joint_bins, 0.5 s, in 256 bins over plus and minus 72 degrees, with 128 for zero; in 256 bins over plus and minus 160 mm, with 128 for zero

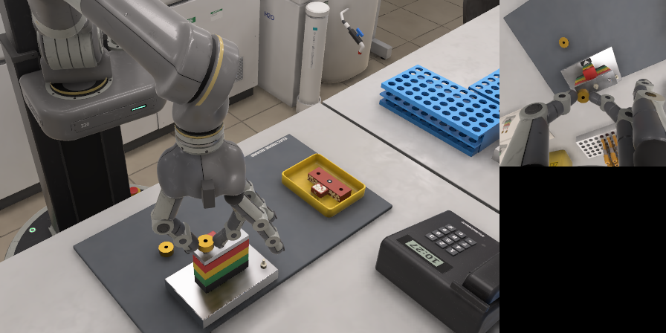R joints 23 39 36 64 -53 101 -91, 706 -31 138, 0 0 -100, 34 94 0, 18, tips 0 -21 175, 30 102 174, 0 21 177, -30 98 176. Torso joints 594. Base. Camera 1232 -297 769, -64 41 -65, 53 85 2

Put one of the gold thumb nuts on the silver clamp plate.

128 128 128 129 128 127 129 7 128 128 128 128 128 128 128 128 128 128 128 128 128 128 128 128
